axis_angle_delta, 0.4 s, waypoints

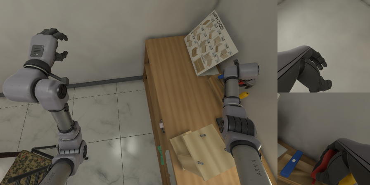R 597 -622 952, 9 2 -100, 14 -99 -1, 35, tips 15 21 124, 23 71 125, 5 72 125, -13 71 122, -36 85 110. L 580 293 1275, 74 4 -67, -67 9 -74, 36, tips 15 -21 124, 23 -72 125, 5 -73 125, -13 -72 122, -34 -74 110. Base. Head 0 66. Camera 220 0 1633, 41 0 -91, 0 -100 0

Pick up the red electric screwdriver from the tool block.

right position: 0.0 0.0 4.5; rotation: -0.97 0.17 -0.17 0.1; gripper: 2.1; thumb: 0.6 4.7 -2.1; index: -0.2 -2.7 -0.9; middle: 0.0 -1.5 -0.5; ring: 0.1 -0.8 -0.2; little: 0.0 -0.1 0.0
left position: 0.0 0.0 -0.1; rotation: -0.95 0.31 0.09 0.1; gripper: 3.7; thumb: 0.0 0.0 0.0; index: 0.0 0.0 0.0; middle: 0.0 -0.1 -0.1; ring: 0.0 0.0 0.0; little: 0.0 0.0 0.0
base: 0.0 0.0 0.0
